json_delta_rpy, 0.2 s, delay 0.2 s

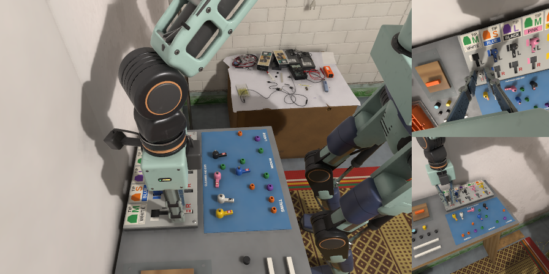R 523 335 35, 1 -1 -100, 16 -99 1, 24. Base. Camera 416 611 514, 11 -69 -72, -99 -13 -4

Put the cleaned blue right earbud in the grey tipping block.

{"arm": {"position": {"x": -25.9, "y": -26.5, "z": 16.3}, "rotation": {"roll": 0.0, "pitch": 0.3, "yaw": 2.6}}}
